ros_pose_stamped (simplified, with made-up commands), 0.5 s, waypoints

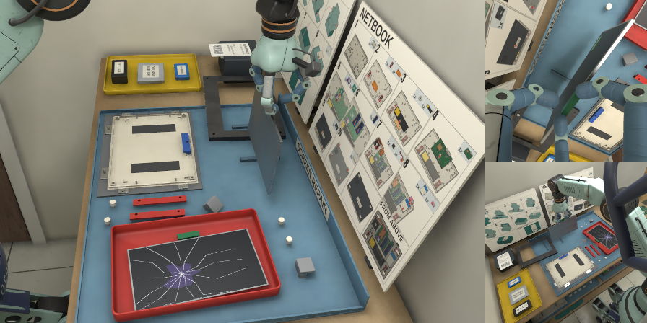R 594 60 178, 5 -1 -100, -99 11 -5, 32, tips 0 -18 129, 26 7 131, -26 6 132. Base. Camera 297 -645 662, 25 73 -64, 96 -28 6
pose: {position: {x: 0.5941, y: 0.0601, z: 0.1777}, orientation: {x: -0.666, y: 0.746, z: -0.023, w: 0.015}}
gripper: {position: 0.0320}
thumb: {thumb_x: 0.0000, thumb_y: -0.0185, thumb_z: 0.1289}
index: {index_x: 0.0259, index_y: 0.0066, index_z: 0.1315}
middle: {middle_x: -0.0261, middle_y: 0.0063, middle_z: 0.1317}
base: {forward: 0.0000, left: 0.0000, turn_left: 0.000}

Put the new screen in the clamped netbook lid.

pose: {position: {x: 0.4274, y: 0.1758, z: 0.1800}, orientation: {x: -0.679, y: 0.733, z: -0.022, w: 0.018}}
gripper: {position: 0.0173}
thumb: {thumb_x: 0.0000, thumb_y: -0.0183, thumb_z: 0.1289}
index: {index_x: 0.0061, index_y: 0.0035, index_z: 0.1207}
middle: {middle_x: -0.0071, middle_y: 0.0042, middle_z: 0.1217}
base: {forward: 0.0001, left: 0.0002, turn_left: 0.000}
